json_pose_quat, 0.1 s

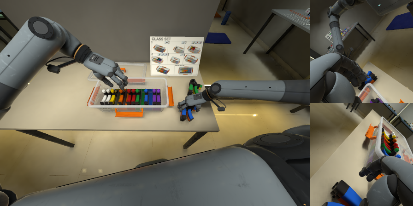R 400 -286 94, 3 0 -100, 29 96 1, 91, tips 17 -7 124, 28 99 125, 6 101 125, -13 40 67. L 460 81 328, 2 -23 -97, 48 86 -19, 44, tips 17 -16 123, 26 -77 125, 6 -77 124, -13 -40 66. Base. Camera 119 -14 658, 55 -11 -83, -20 -98 0
{"right": {"position": [0.400, -0.286, 0.094], "rotation": [0.017, 0.148, 0.989, 0.002], "gripper": 0.091, "thumb": [0.017, -0.007, 0.124], "index": [0.028, 0.099, 0.125], "middle": [0.006, 0.101, 0.125], "ring": [-0.013, 0.040, 0.067]}, "left": {"position": [0.460, 0.081, 0.328], "rotation": [0.038, 0.243, 0.963, -0.107], "gripper": 0.044, "thumb": [0.017, -0.016, 0.123], "index": [0.026, -0.077, 0.125], "middle": [0.006, -0.077, 0.124], "ring": [-0.013, -0.040, 0.066]}, "base": [0.000, 0.000, 0.000]}

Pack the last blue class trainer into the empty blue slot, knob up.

{"right": {"position": [0.401, -0.287, 0.066], "rotation": [0.017, 0.149, 0.989, 0.002], "gripper": 0.083, "thumb": [0.017, -0.002, 0.124], "index": [0.029, 0.097, 0.125], "middle": [0.006, 0.096, 0.125]}, "left": {"position": [0.461, 0.081, 0.328], "gripper": 0.045, "middle": [0.006, -0.078, 0.124], "ring": [-0.013, -0.040, 0.067]}}
